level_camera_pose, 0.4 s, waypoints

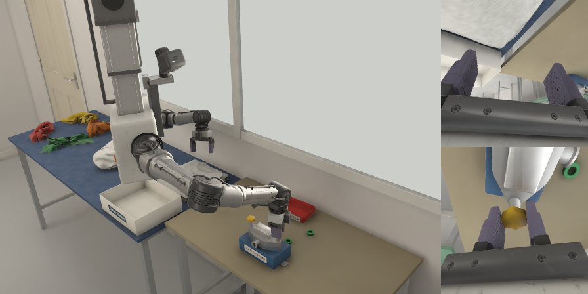R 162 1026 1304, 0 100 0, 40 0 92, 32. L -154 984 1947, -5 94 -34, 92 -9 -39, 94. Base. Camera 1173, -3 45 89, 100 6 0
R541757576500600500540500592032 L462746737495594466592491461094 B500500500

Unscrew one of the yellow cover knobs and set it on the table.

R541757576500600500450500586020
